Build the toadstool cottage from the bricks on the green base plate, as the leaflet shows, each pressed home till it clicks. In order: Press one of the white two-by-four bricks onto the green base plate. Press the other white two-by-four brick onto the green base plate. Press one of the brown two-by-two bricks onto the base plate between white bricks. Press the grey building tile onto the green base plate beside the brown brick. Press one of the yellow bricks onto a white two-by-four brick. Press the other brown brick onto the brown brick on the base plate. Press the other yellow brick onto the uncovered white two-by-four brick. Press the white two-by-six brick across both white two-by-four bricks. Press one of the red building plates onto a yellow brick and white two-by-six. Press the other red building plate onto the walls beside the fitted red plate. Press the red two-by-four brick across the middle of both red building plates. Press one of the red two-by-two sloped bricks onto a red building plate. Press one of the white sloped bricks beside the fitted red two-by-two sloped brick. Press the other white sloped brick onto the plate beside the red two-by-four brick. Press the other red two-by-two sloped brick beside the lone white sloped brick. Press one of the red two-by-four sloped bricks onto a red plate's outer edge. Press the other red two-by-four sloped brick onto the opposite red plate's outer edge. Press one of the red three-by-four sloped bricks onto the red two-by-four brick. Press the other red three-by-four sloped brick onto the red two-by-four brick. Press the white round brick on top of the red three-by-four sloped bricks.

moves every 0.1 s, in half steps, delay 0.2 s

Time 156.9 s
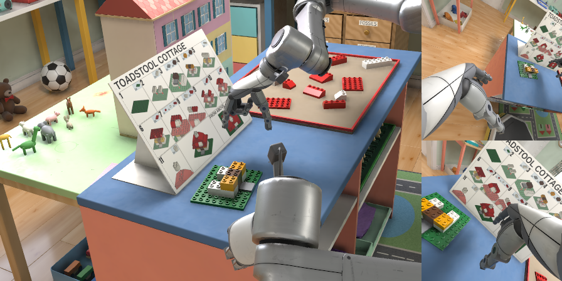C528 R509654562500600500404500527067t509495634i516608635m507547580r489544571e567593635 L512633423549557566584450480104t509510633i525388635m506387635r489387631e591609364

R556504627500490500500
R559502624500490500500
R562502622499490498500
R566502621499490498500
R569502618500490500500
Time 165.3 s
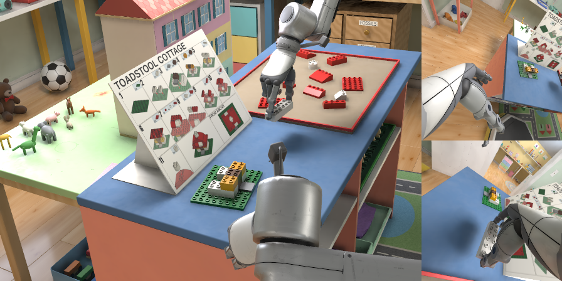C528 R530654580501600502437502422061t510499634i517604636m507549568r489547560e598545635 L512633423549557566584450480104t509510633i525388635m506387635r489387631e591608365

R443500418497488503500t503535499e427538459
R457502443497492503500t503535499e449554488
R476504472498496501500t503535499e469550502
R489502493498498501500t503535499
Rt503535499i500467500
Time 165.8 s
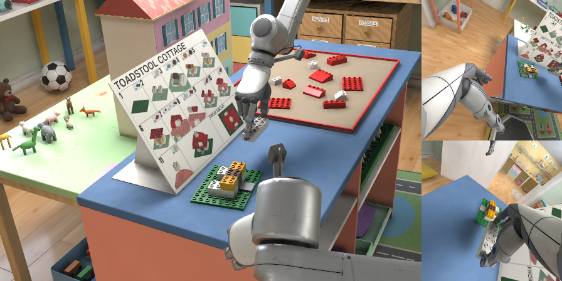C528 R513654556500600501448501415061t510499634i517604636m507549568r489547560e578550623 L512633423549557566584450480104t509510633i525388635m506387635r489387631e591608364

Rt503535499
Rt504535499
Rt504535499
Rt504535499i502468501
Rt504535499
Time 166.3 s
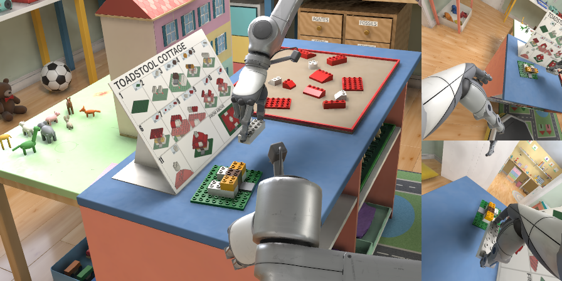C528 R511654555500600500448500414061t510499634i515604636m507549568r489547560e577554624 L512633423549557566584450480104t509510633i525388635m506387635r489387631e591608364

Rt503535499
R503500503t503535499
Rt504535499
Rt504535499
Rt504535499
Rt504535499
Rt503531500i500471501
Rt501514501i500487502
R503500501t500499500i501500500
